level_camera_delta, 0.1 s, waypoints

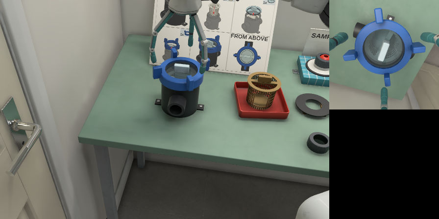R 58 534 819, 0 100 0, -35 0 -94, 146, tips 0 -79 199, 69 40 200, -69 40 200. Camera 1518, 1 67 74, 100 -1 0

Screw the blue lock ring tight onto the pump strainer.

R500500499500410500499t500499501i500500500m500500500
